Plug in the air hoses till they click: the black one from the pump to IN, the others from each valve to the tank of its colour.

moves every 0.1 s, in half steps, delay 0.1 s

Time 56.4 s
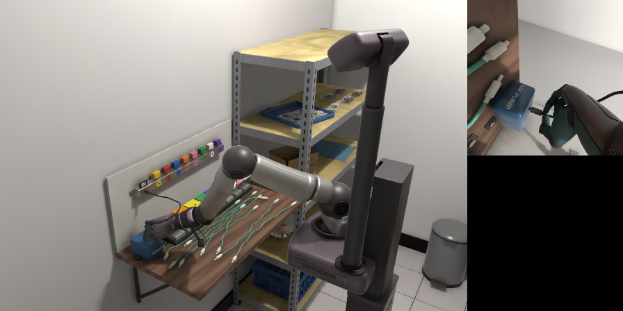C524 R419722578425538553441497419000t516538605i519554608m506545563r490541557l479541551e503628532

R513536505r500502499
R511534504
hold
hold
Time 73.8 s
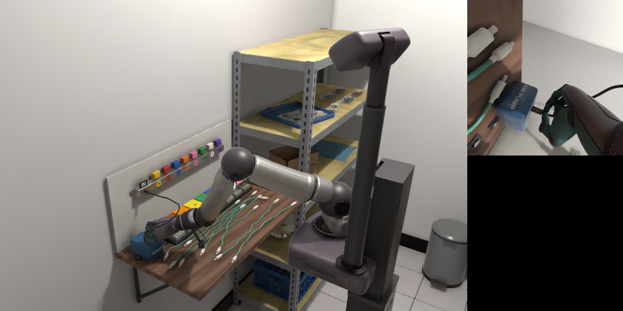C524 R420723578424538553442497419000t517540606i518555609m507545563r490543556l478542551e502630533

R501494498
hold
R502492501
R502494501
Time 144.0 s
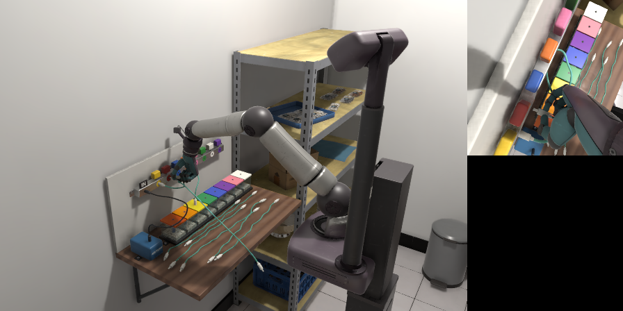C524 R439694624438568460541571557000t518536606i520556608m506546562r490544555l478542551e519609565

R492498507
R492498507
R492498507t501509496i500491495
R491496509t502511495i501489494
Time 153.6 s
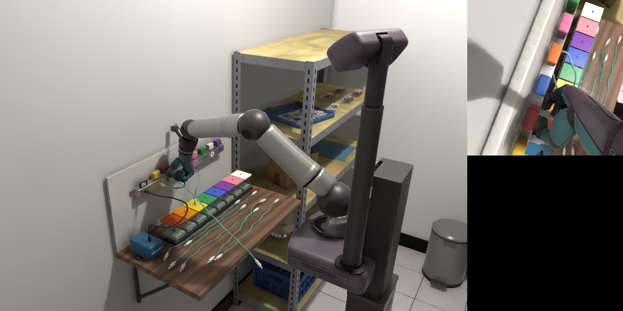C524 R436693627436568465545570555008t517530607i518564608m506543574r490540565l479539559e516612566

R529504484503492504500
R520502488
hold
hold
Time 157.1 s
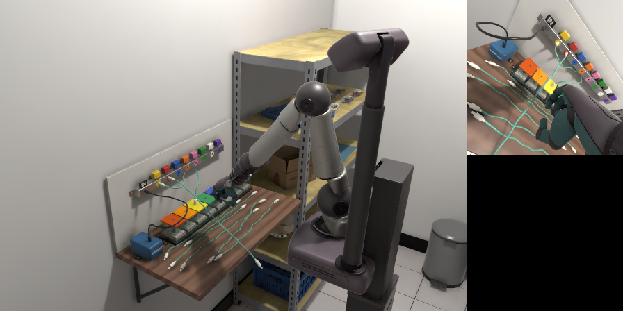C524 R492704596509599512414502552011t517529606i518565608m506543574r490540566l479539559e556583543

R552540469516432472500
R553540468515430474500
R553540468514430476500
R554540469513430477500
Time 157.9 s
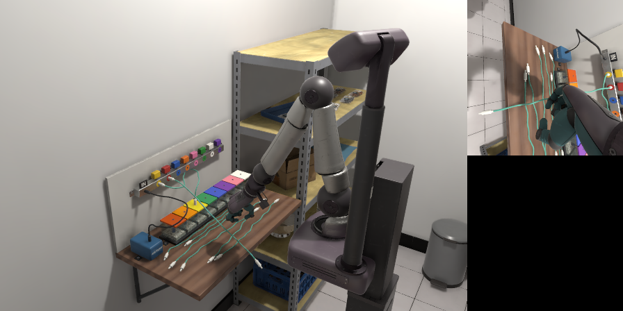C524 R508716588516591538404524484011t517529606i518565608m506543574r490540566l479539559e561583556

R555556471502426485500e475514553
R550556476498426487500e470520557
R545556477493426492500e465524563
R538560485486428497500
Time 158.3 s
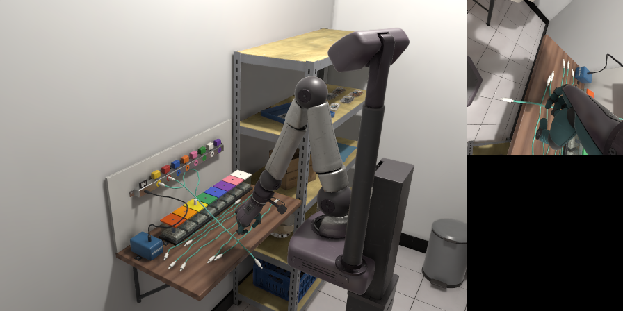C524 R515724585507589544420532449011t517529606i518565608m506543574r490540566l479539559e558585563

R534564489477430503500
R524566498469436510500
R518566501461442517500
R513560505459452520500
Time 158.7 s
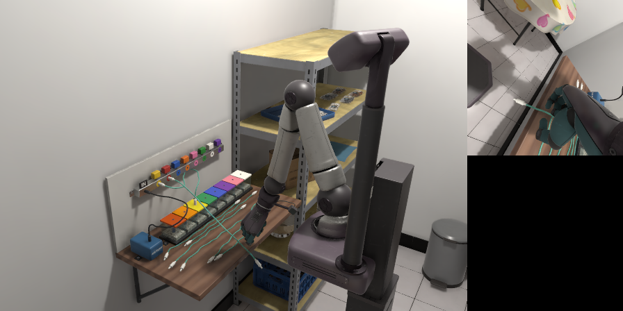C524 R519734583491594534443523421011t517529606i518565608m506543574r490540566l479539559e551591576

R510552506461460520500
R509534505473474515500
R506518501
hold
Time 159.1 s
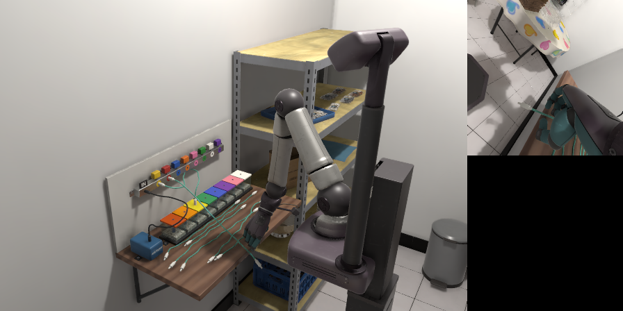C524 R519741583478597513459503409011t517529606i518565608m506543574r490540566l479539559e546602593

hold
hold
hold
R506514494500502504500
R510528487502504508500
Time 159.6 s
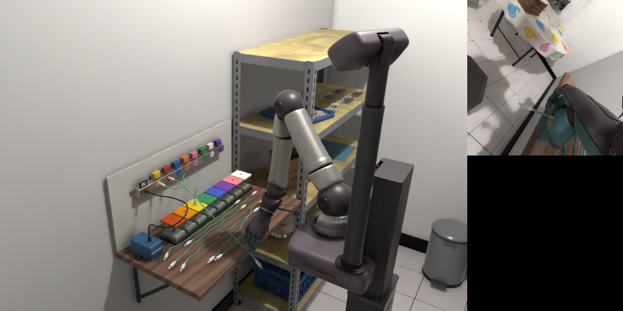C524 R520742583477597511460501408011t517529606i518565608m506543574r490540566l479539559e546604595

R517548478505508512500
R520560472507510516500
R519566470507510516500
R514564476506508515500
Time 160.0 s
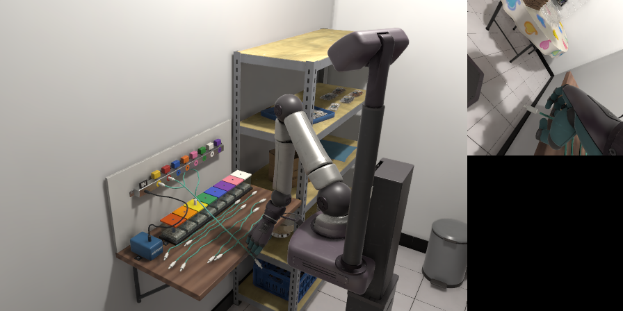C524 R521749580471595514457500410011t517529606i518565608m506543574r490540566l479539559e547610602

R503552486
R496538495503502506500
R493522501
hold
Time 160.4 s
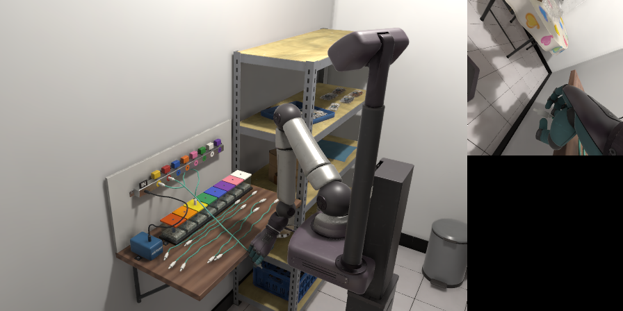C524 R521757578467593517455500411011t517529606i518565608m506543574r490540566l479539559e547621612

hold
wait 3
Rt500505500i500495500
hold
Ri500495500
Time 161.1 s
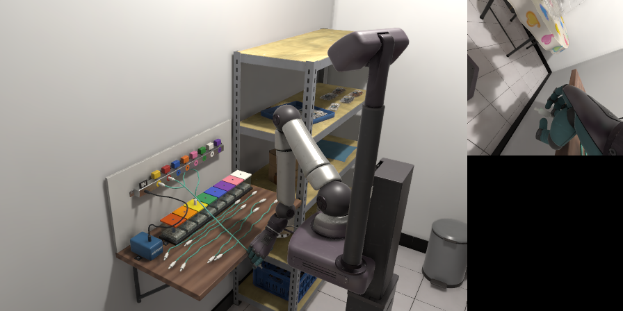C524 R521758578466593517454500411009t517530606i518564608m506543574r490540566l479539559e547622613

Ri500495500
Rt500501500i500495500
Rt500502500i500495500
Rt501501498i501497498
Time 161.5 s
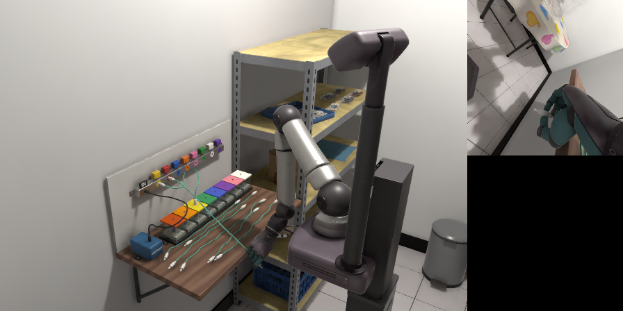C524 R521758578466593517454500411002t517534607i518558608m506543574r490540566l479539559e547622613

Rt502508495i502492494m500500497r500500498l500501498
Rt502514492i503487491r500500497l501500497
Rt502515492i503487492m500500497r500500497l501501497
Rt502516492i503486492m500500497r500500497l501501497
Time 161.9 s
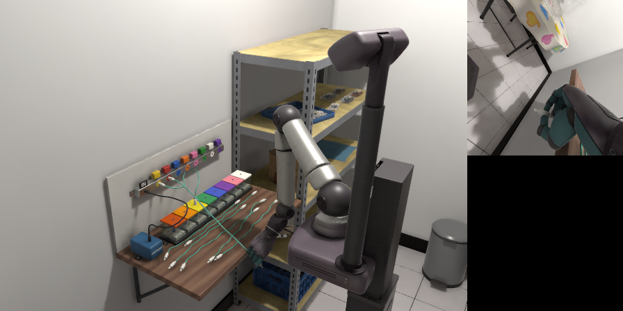C524 R521758578466593517454500411000t518535605i519556607m507543572r490540564l479539558e547622613

Rm500500497r500500497
Ri503485492m500500497r500500497l500500498
Ri503485491m500500497r500500497l500500498
hold
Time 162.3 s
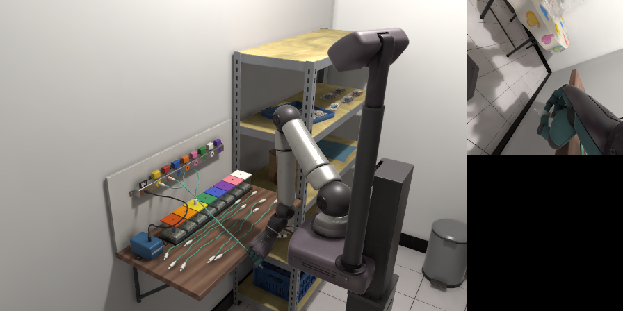C524 R521758578466593517454500411000t518536606i519556607m507543568r490540561l479540555e547622613

Rm500500497r500501497l500501498
hold
R501496498
R501482498m500501498r499501499l500501499
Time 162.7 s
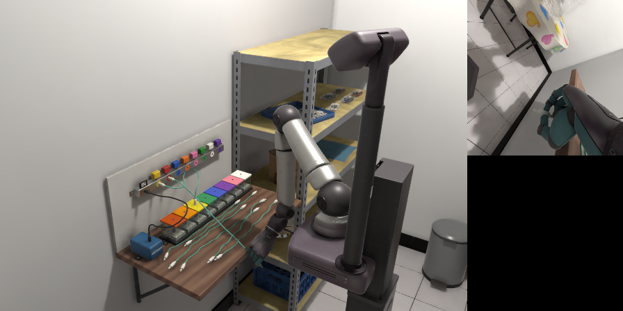C524 R521758578466593517454500411000t518535606i519556608m507543565r490541557l479541552e547622613

R497464501e517462482
R485448503504502505500e521446471
R468436507510504510500m500501499r500501499
R440422512517506514500
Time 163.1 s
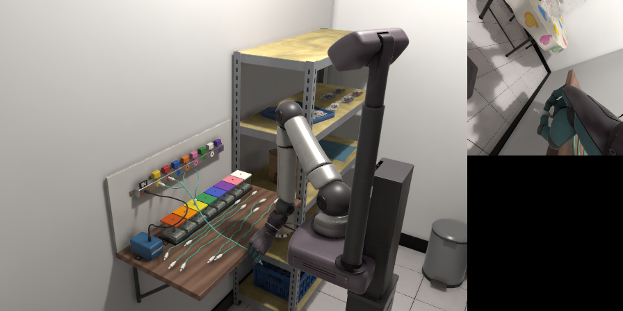C524 R520753578466592518454500411000t518535606i519556608m507544563r490542557l478542551e549618611

R417410518520506518500
R398404523522506522500
R390402525523506524500
R389402527522506526500
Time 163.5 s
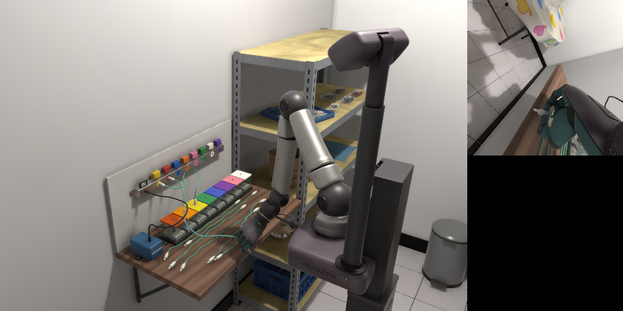C524 R507740582458586528451505413000t518535606i519556608m507545562r490542556l478542551e551606601

R387404526522506531500
R384406527522506535500
R382410530520504539500
R378416533520504541500
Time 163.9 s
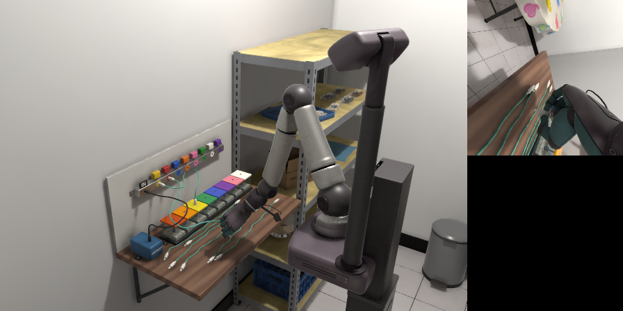C524 R489725586447575539447507415000t518535606i519556608m507545562r490542556l478542551e552598590

R376426538518504545500
R370440540518506549500
R368454543517506551500
R368472547518506554500
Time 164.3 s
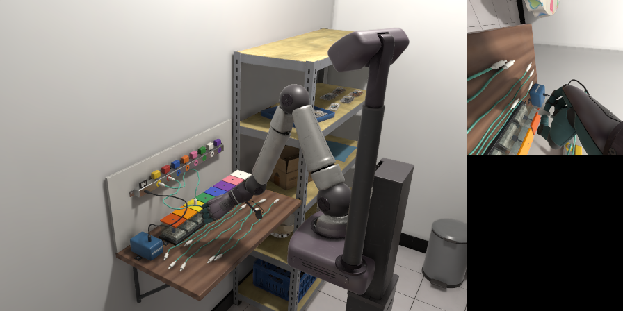C524 R469713592433557547445502417000t518535606i519556608m507545562r490542556l478542551e549597587

R369486550516506553500
R368502555515506547500t502516491i503484490r500501500
R375514556511506538500
R403524546509504525500e443586541
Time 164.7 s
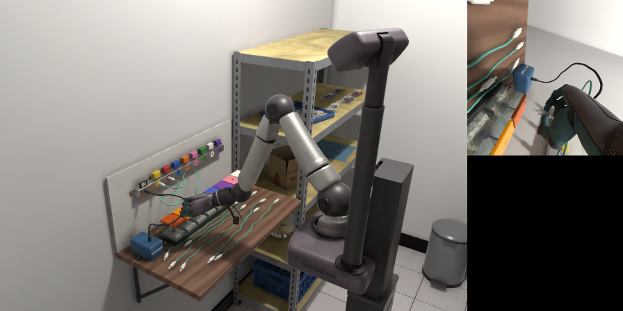C524 R448710600422534553442494418000t518535606i519556608m507545562r490543556l478542551e538608594

R436530533
R469524519
hold
R496506503499500502500
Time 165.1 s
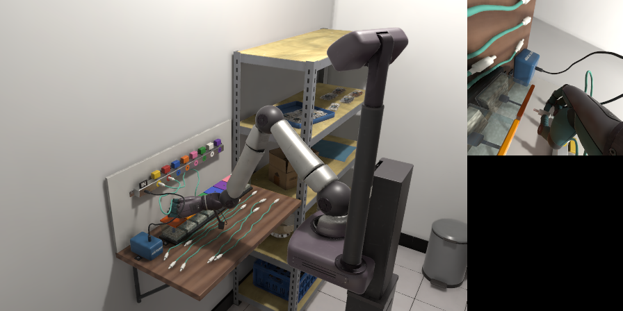C524 R437714605420526555442492419000t518535606i519555608m507545562r490543556l478542551e531619599

hold
hold
hold
R502504501
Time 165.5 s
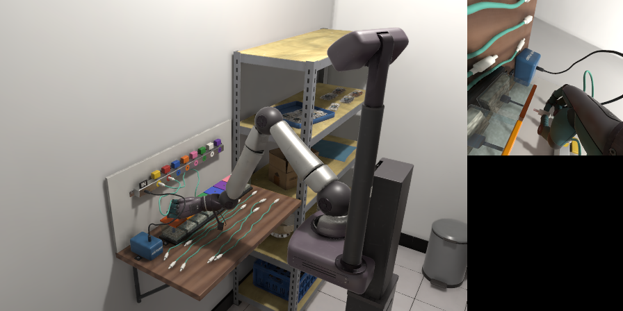C524 R437715605420526554442491419000t518535606i519555608m507545562r490543556l478542551e530620599

R503510502501500498500
R503512502
R503512502
R503510499
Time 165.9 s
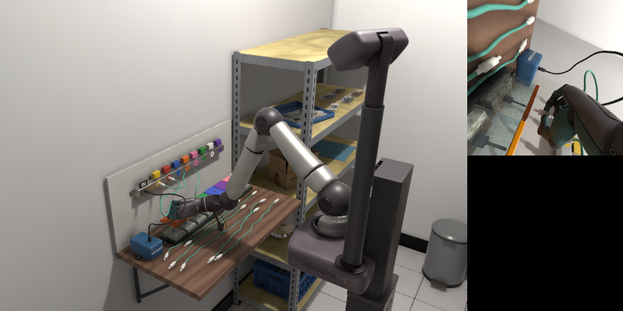C524 R437716605421526555442492419000t518535606i519555608m507545562r490543556l478542551e530621600

R503510499
R503510499
R503510499
R503510499
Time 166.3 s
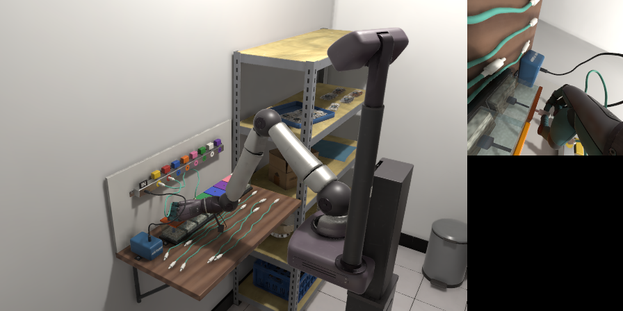C524 R437718605421527555442492419000t518535606i519555608m507545562r490543556l478542551e529622600

R503512499
hold
hold
R502510501
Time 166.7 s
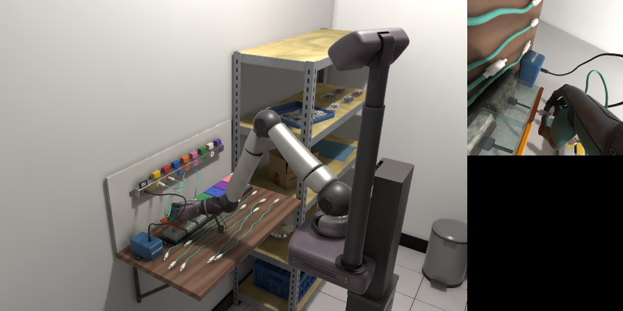C524 R437718605420526555442492419000t516536606i519556608m507545562r490543556l478542551e528623600

hold
hold
hold
hold
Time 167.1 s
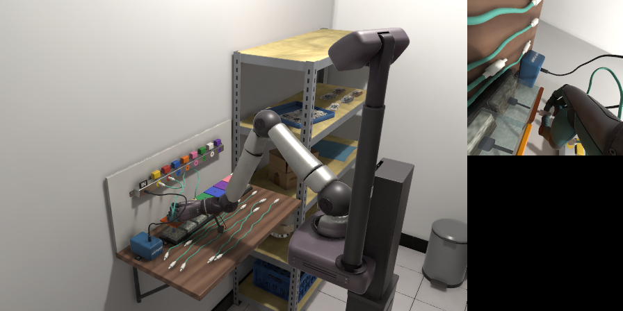C524 R437719605420526555442492419000t516536606i519556608m507545562r490543556l478542551e528623600

hold
hold
hold
hold
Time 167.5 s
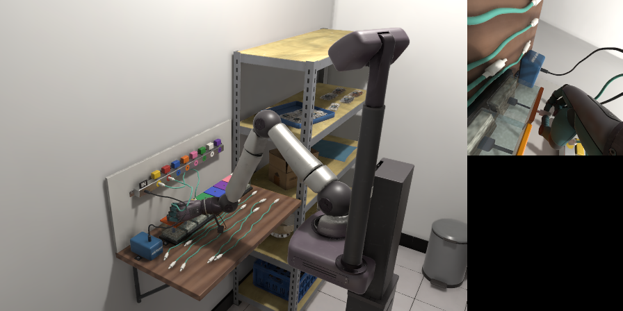C524 R437719605420526555442492419000t516536606i519556608m507545562r490543556l478542551e528623600

hold
hold
R504498500
R504490500
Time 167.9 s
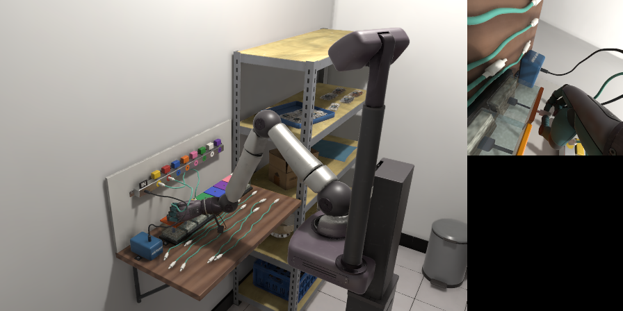C524 R437719605420526555442492419000t516536606i519556608m507545562r490543556l478542551e528623600

R503486502499502502500
R501484503498502503500
R502486501498502508500
R502494501498500508500
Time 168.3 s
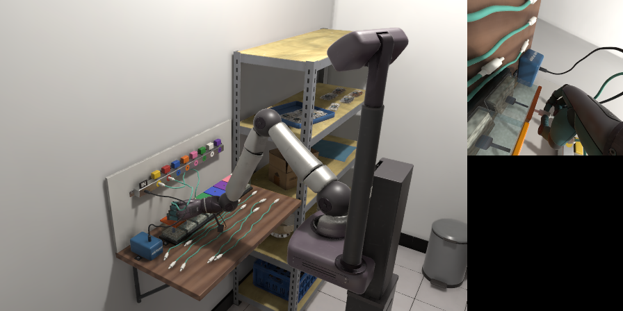C524 R437717606421526555441491419000t517535606i519555608m507545562r490543556l478542551e529622600

R502504501
R500510500
R500512500
R503512499
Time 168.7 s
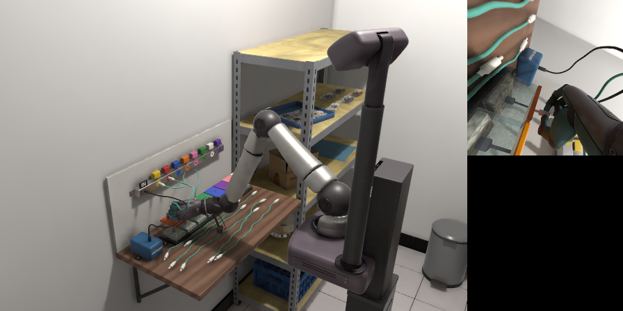C524 R437717606420524555442489420000t517535606i519555608m507545562r490543556l478542551e529623601

R503508499
R503506499
hold
hold
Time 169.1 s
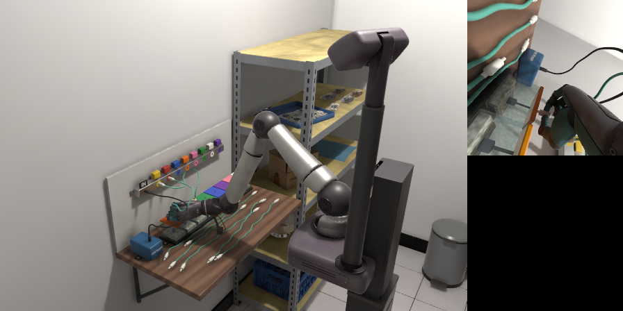C524 R437718606420524555442488419000t516536606i519556608m507545562r490543556l478542551e528625601

R503498499
R503490499
R504488500500500496500
R505486498503500490500
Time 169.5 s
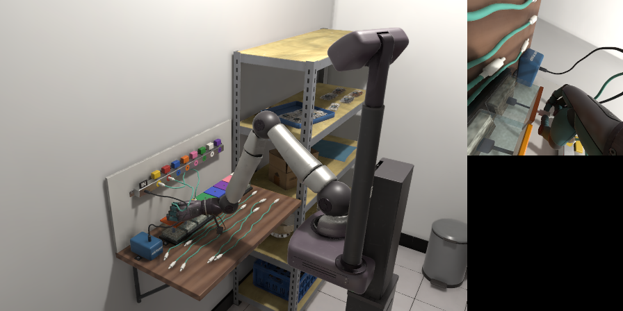C524 R437718606420524555442489420000t517535606i519555608m507545562r490543556l478542551e528624601

R506490497505500487500
R507494495504500484500
R505502498
R504508500
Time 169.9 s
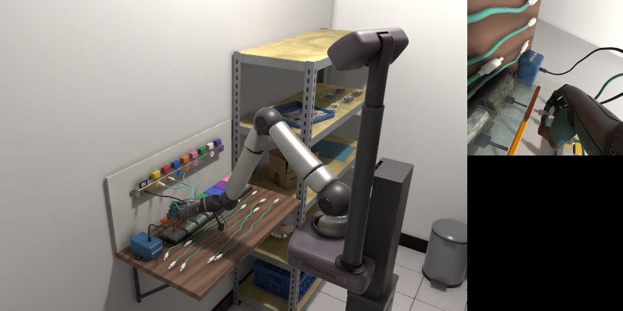C524 R437717605421528555441494419000t517535606i519555608m507545562r490543556l478542551e529620599

R503512499
R503514499
hold
hold
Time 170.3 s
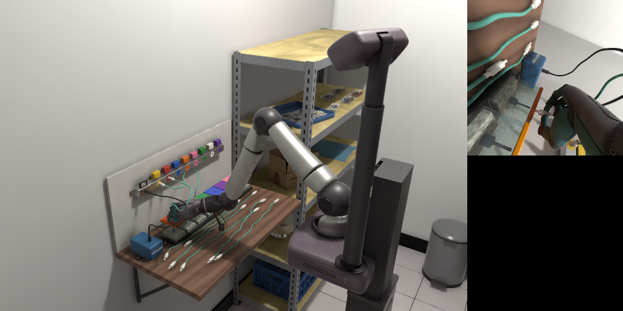C524 R437719605422530555441495419000t517536606i519556608m507545562r490543556l478542551e529620598

hold
R502506501
R502508501
hold
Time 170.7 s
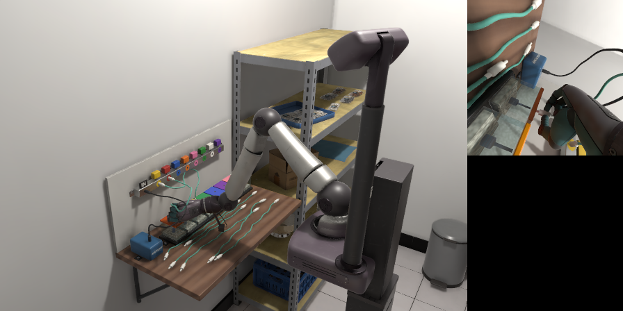C524 R437719605422530555441495419000t517536606i519556608m507545562r490543556l478542551e528621599

R503508502
hold
hold
hold
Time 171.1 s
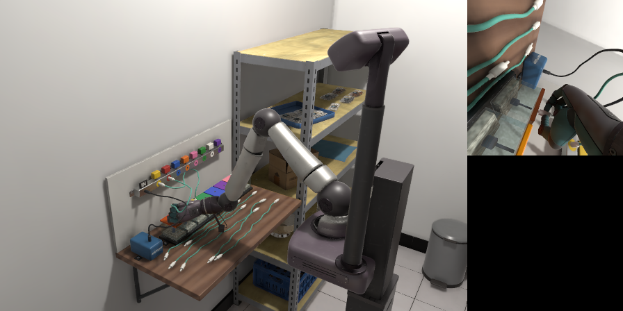C524 R437720605422530555441495419000t517536606i519556608m507545562r490543556l478542551e528621599

hold
R502502501494500499500t503520488i504481487
R501502503489500496500t504520487
R503506504489498496500
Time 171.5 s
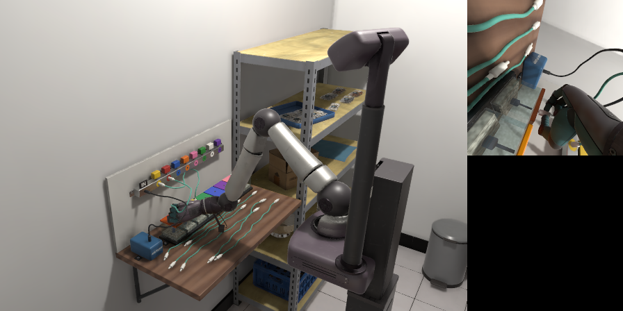C524 R437720605422531555441495419000t516536606i519556608m507545562r490543556l478542551e528621599

R503512504i504480486
R505516503
R508520502
R508520502498500499500
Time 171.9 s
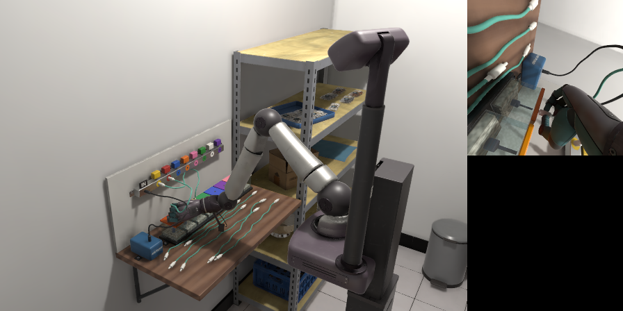C524 R437720605422534553442492419000t516536605i519556608m507545562r490543556l478542551e529622600

hold
hold
hold
hold
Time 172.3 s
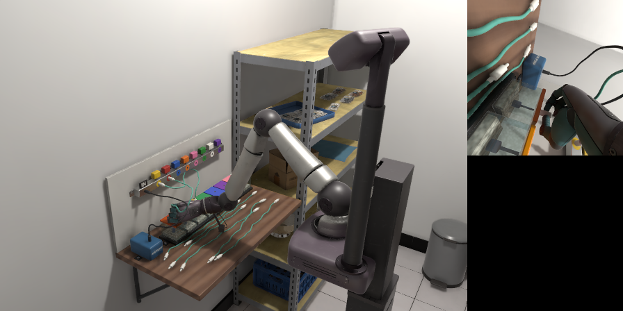C524 R437721605422534553442491419000t515536605i519556608m507545562r490543556l478542551e529622600

R507518504
R507516504
hold
hold
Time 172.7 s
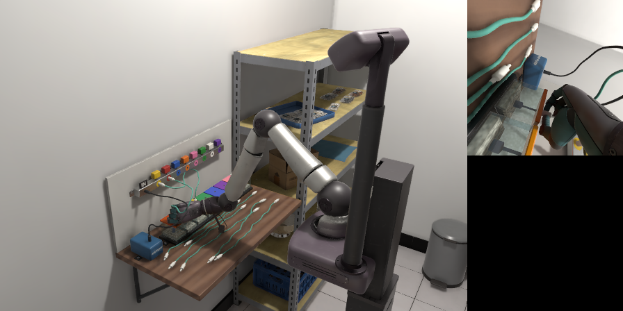C524 R437722605422534552442491419000t515536605i519556608m507545562r490543556l478542551e528623600

hold
R507514504
R507512504
R507504504
R507494504
R507492504
hold
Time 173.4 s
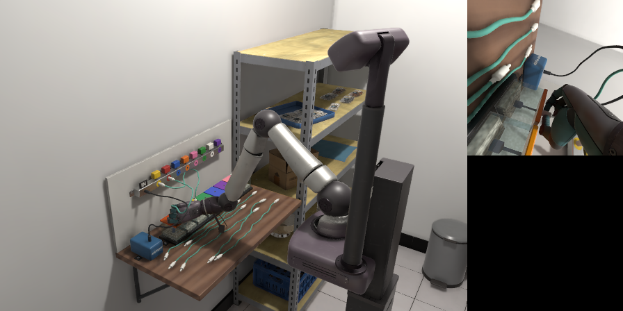C524 R437722605422534552442491419000t515536605i519556608m507545562r490543556l478542551e529623600

hold
hold
hold
Rt503520488
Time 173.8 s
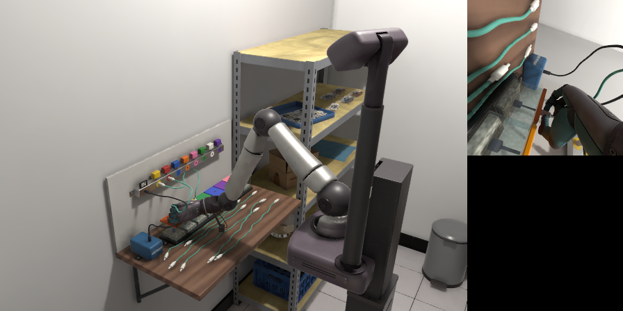C524 R437721606422535552442492419000t517536606i519556608m507545562r490543556l478542551e529622600

Rt503512499i502488498m500499503r500499502l500499501
R508496502t501490514i497512514m500498507r500496504l501497503
Rt498468518i496530516m500500508r500498508l501498507
Rt494465514i494533511m500500509r500499507
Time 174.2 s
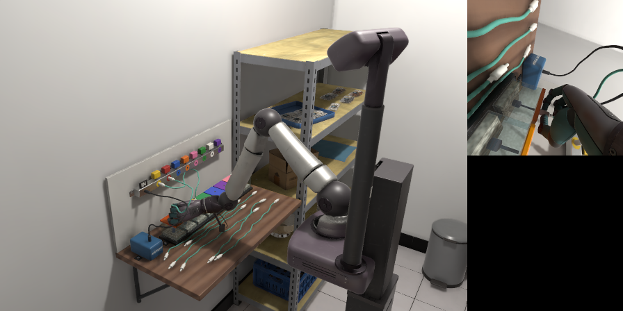C524 R438721605422534552442491419000t518536611i523558614m507544565r490541558l478540552e529621600

Rt498475505i495525503l500500504
Rt500490500i498510500r500500502l500500502
hold
Rr500500501
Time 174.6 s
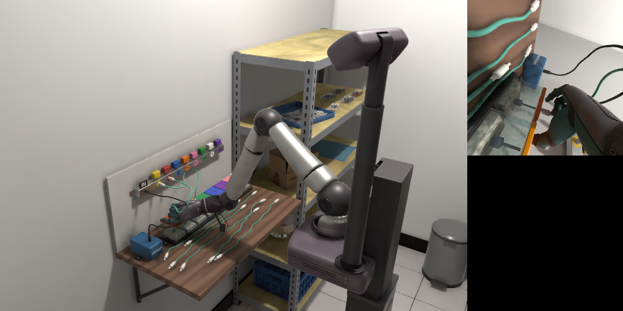C524 R438721606422534553442492419051t515502625i515592625m507544574r490540565l479539559e529622600

Rl500500501
R504498497
hold
R506496497
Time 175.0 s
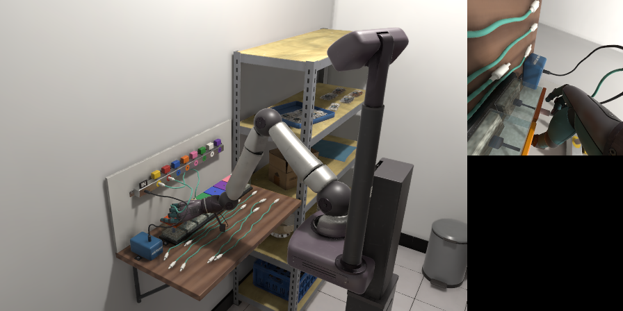C524 R438721606422534553442492419052t515501624i515593625m507544574r490540566l479539560e529622600

R506496497
R506496497l501500500
hold
R504496497
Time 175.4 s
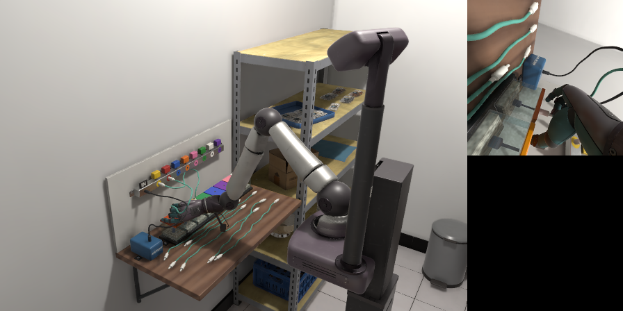C524 R439721605422534553442492419052t515501624i515593625m507544574r490540566l479539560e530621600

R504494497
R506494497
R510490494
R514484492497498501500
